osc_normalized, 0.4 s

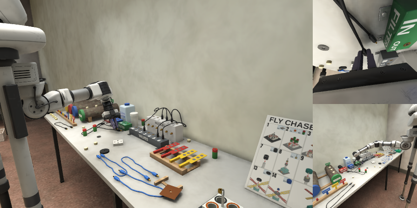R 805 127 46, -13 -53 -84, 97 -25 0, 13. Base. Camera -138 -900 504, 80 56 -22, 57 -82 -4

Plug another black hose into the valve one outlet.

[-0.169, -0.201, 0.453, 0.205, -0.060, -0.130, 1.00, 0.000, 0.000, 0.000]
